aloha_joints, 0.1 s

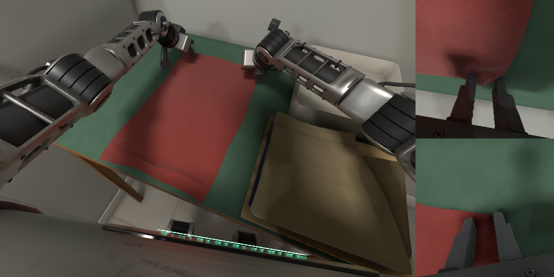R joints 63 12 -71 59 33 -56 47, 670 -68 797, 64 6 -76, 10 -99 0, 23. L joints 63 11 -41 31 -127 45 -18, 732 180 797, 62 -25 -74, 38 93 0, 21. Torso joints 355. Base. Head 9 58. Camera 107 10 1214, 52 8 -85, 15 -99 0
[1.095, 0.195, -0.721, 0.538, -2.222, 0.783, -0.311, 0.19, 1.106, 0.208, -1.246, 1.026, 0.578, -0.986, 0.820, 0.21, 0.355, 0.000, 0.000, 0.000, 0.150, 1.018]

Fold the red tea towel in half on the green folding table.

[1.089, 0.191, -0.726, 0.544, -2.229, 0.783, -0.297, 0.16, 1.105, 0.197, -1.246, 1.014, 0.579, -0.985, 0.821, 0.16, 0.355, 0.000, 0.000, 0.000, 0.150, 1.017]
